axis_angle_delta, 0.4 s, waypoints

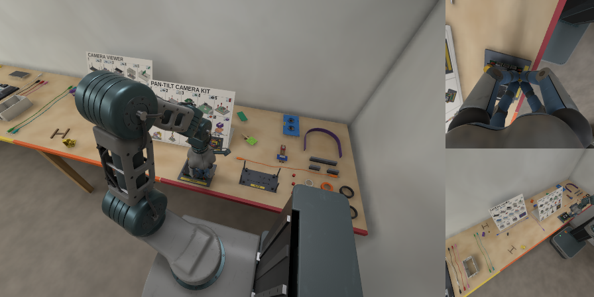R 155 -306 74, 0 0 -100, 49 87 0, 10, tips 0 -14 158, 14 0 158, 0 14 157, -14 0 157. Base. Head -74 50. Camera -39 90 752, 17 -62 -77, -96 -27 0

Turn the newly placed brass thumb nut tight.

position: 0.0 0.0 -0.6; rotation: 0.00 0.01 -1.00 27.3; gripper: 0.9; thumb: 0.0 0.0 0.0; index: 0.0 0.0 0.0; middle: 0.0 0.0 0.0; ring: 0.0 0.0 0.0
base: 0.0 0.0 0.0
